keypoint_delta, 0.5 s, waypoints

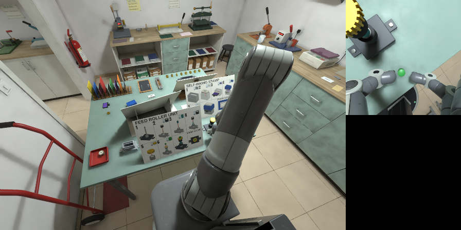R 326 830 497, 18 96 21, 92 -10 -37, 27, tips 0 -26 158, 30 124 158, 0 24 160, -30 124 157. Base. Head -20 50. Camera 865, 0 76 64, 100 0 0

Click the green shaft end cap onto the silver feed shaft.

R498508499504499500496501504t500501499i500500500m500499499r500500500 B500500500 E500500
